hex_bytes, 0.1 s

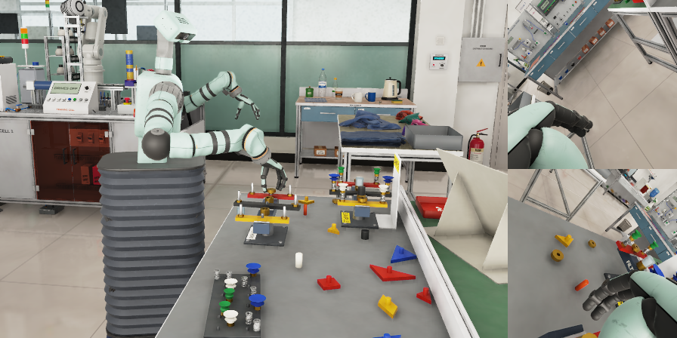R 66 464 1697, 0 100 0, 85 0 53, 41, tips 13 11 105, 20 65 105, 5 64 105. L -30 343 2516, 0 100 0, -100 0 3, 81, tips 13 10 103, 18 -89 104, 3 -90 105. Base. Camera 1382, 0 23 97, 100 -1 0

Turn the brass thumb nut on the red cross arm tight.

7F584E7F680080080087A800800800800800800800800800800800800800800800000800800800800800800800800800800800800
